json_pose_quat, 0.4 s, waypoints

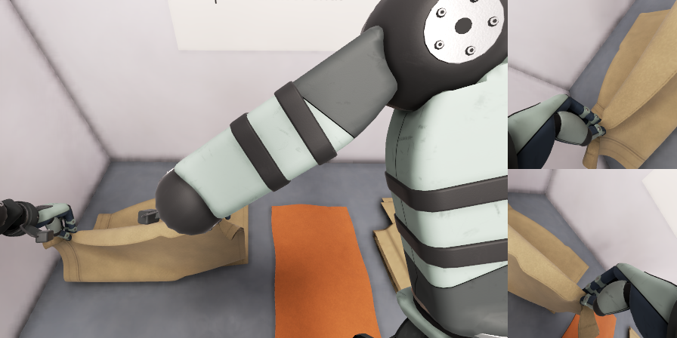R 398 -26 1084, -11 3 -99, 94 -31 -11, 0, tips 12 32 104, 18 42 106, 4 43 105, -10 39 103. L 518 316 978, -16 6 -99, -93 31 17, 0, tips 14 -32 104, 18 -43 106, 4 -41 104, -11 -38 102. Base. Head -17 49. Camera 129 -21 1523, 63 -20 -75, -29 -96 0
{"right": {"position": [0.398, -0.026, 1.084], "rotation": [0.041, -0.810, -0.584, 0.036], "gripper": 0.000, "thumb": [0.012, 0.032, 0.104], "index": [0.018, 0.042, 0.106], "middle": [0.004, 0.043, 0.105], "ring": [-0.010, 0.039, 0.103]}, "left": {"position": [0.518, 0.316, 0.978], "rotation": [0.048, 0.582, -0.809, -0.071], "gripper": 0.000, "thumb": [0.014, -0.032, 0.104], "index": [0.018, -0.043, 0.106], "middle": [0.004, -0.041, 0.104], "ring": [-0.011, -0.038, 0.102]}, "base": [0.000, 0.000, 0.000], "head": [-0.299, 0.850]}

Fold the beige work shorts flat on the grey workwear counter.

{"right": {"thumb": [0.019, 0.072, 0.078], "index": [0.015, 0.016, 0.090], "middle": [0.005, 0.030, 0.098]}, "left": {"thumb": [0.019, -0.071, 0.078], "index": [0.015, -0.017, 0.091], "middle": [0.004, -0.030, 0.098], "ring": [-0.010, -0.039, 0.102]}, "head": [-0.301, 0.851]}
